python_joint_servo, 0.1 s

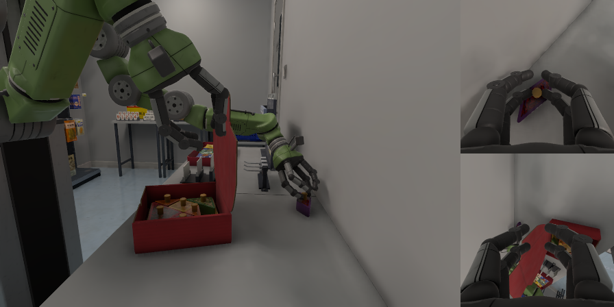R joints 16 -11 78 68 94 -152 -141, 541 -210 1029, 37 38 -85, -80 -33 -50, 24, tips 18 -20 146, 18 20 147, -18 20 147, -18 -20 146. L joints 7 23 39 21 65 -70 39, 740 124 820, 51 -56 -65, -73 -68 0, 12, tips 18 14 147, 18 -14 147, -18 -16 147, -18 16 147. Torso joints 667. Base. Camera 654 -579 1083, -19 96 -23, 98 20 1
right.servo_j([0.285, -0.198, 1.365, 1.180, 1.643, -2.651, -2.455])
right.gripper.move(0.024)
right.move_thumb(0.018, -0.020, 0.146)
right.move_index(0.018, 0.020, 0.147)
right.move_middle(-0.018, 0.020, 0.147)
right.move_ring(-0.018, -0.020, 0.146)
left.servo_j([0.125, 0.408, 0.688, 0.369, 1.134, -1.217, 0.687])
left.gripper.move(0.012)
left.move_thumb(0.018, 0.014, 0.147)
left.move_index(0.018, -0.014, 0.147)
left.move_middle(-0.018, -0.016, 0.147)
left.move_ring(-0.018, 0.016, 0.147)
torso.move(0.667)
base.move(0.000, 0.000, 0.000)

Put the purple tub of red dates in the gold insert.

right.move_index(0.018, 0.020, 0.146)
right.move_middle(-0.018, 0.021, 0.147)
left.gripper.move(0.003)
left.move_thumb(0.018, 0.009, 0.147)
left.move_index(0.018, -0.009, 0.147)
left.move_middle(-0.018, -0.013, 0.146)
left.move_ring(-0.018, 0.013, 0.146)
